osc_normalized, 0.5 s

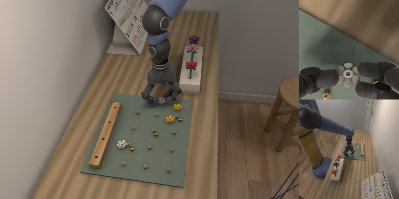R 716 -131 39, -1 0 -100, -79 -61 0, 23, tips 0 -25 159, 15 20 160, -15 20 160. Base. Camera 427 575 817, 31 -63 -71, -92 -38 -6

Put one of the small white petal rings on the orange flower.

[0.086, -0.425, 0.307, -0.003, 0.003, 0.013, 0.90, 0.000, 0.000, 0.000, 0.000, 0.000, 0.000, 0.000, 0.000, 0.000, 0.000, 0.000, 0.000]
